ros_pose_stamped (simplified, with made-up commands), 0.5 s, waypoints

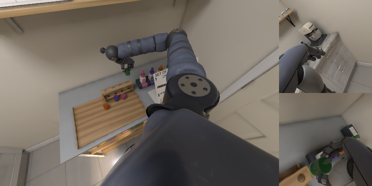R 477 -433 239, -1 0 -100, 6 -100 0, 31, tips 15 24 124, 24 71 125, 6 69 125, -10 43 56, -22 42 51. L 429 419 391, 32 11 -94, -88 -32 -34, 96, tips 15 12 123, 21 -106 124, 4 -106 125, -13 -107 122, -28 -104 102. Base. Head -54 55. Camera 93 -58 704, 34 -46 -82, -81 -59 0
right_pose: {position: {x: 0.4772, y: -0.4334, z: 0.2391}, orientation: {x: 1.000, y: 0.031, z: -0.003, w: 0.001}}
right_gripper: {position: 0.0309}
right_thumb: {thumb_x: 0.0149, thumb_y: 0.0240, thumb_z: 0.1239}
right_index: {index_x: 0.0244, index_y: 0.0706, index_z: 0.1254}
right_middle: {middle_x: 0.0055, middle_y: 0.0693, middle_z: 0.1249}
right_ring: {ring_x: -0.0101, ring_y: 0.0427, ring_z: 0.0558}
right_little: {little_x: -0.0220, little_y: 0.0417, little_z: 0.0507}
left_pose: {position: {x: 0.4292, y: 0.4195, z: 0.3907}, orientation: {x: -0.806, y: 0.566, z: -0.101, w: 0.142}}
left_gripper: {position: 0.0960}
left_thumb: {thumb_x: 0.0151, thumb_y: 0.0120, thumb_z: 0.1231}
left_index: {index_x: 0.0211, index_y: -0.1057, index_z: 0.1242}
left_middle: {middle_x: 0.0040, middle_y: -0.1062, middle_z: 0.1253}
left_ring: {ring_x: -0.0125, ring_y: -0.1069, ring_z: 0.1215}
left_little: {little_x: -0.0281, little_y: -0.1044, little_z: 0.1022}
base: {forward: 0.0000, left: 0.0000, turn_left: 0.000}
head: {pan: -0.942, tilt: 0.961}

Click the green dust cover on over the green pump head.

right_pose: {position: {x: 0.3863, y: -0.6102, z: 0.2394}, orientation: {x: 0.980, y: -0.199, z: -0.003, w: 0.001}}
right_gripper: {position: 0.0158}
right_thumb: {thumb_x: 0.0159, thumb_y: 0.0470, thumb_z: 0.1169}
right_index: {index_x: 0.0224, index_y: 0.0575, index_z: 0.1223}
right_middle: {middle_x: 0.0055, middle_y: 0.0582, middle_z: 0.1208}
right_ring: {ring_x: -0.0103, ring_y: 0.0429, ring_z: 0.0557}
right_little: {little_x: -0.0216, little_y: 0.0417, little_z: 0.0506}
left_pose: {position: {x: 0.4290, y: 0.4195, z: 0.3908}, orientation: {x: -0.806, y: 0.566, z: -0.101, w: 0.142}}
base: {forward: 0.0000, left: -0.0001, turn_left: 0.000}
head: {pan: -0.941, tilt: 0.961}
